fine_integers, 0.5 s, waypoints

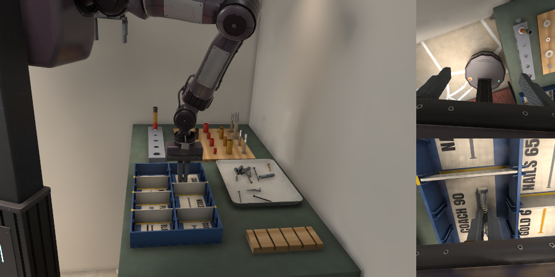R 191 -377 25, -1 1 -100, -40 92 1, 6. L 511 34 396, 0 0 -100, 0 -100 0, 110. Base. Camera -765 -666 571, 90 20 -37, 24 -97 6
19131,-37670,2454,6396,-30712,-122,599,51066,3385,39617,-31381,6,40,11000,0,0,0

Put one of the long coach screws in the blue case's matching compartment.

19061,-37634,1781,6405,-30718,-98,0,51041,3503,39641,-31398,1,18,11000,-27,8,-4
